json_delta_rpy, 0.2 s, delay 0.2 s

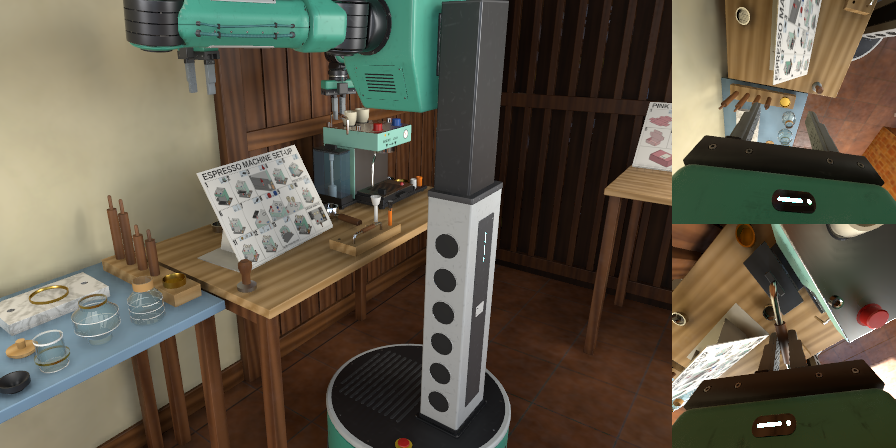R 467 -205 342, 0 1 -100, -45 -89 -1, 13. L 454 360 489, 1 0 -100, -100 -1 -1, 64. Base. Camera -695 1198 628, 60 -71 -35, -77 -64 -2

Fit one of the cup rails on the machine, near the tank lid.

{"right": {"position": {"x": 18.0, "y": -32.1, "z": 6.8}, "rotation": {"roll": -0.1, "pitch": 0.6, "yaw": 9.8}, "grip": 0.00}}
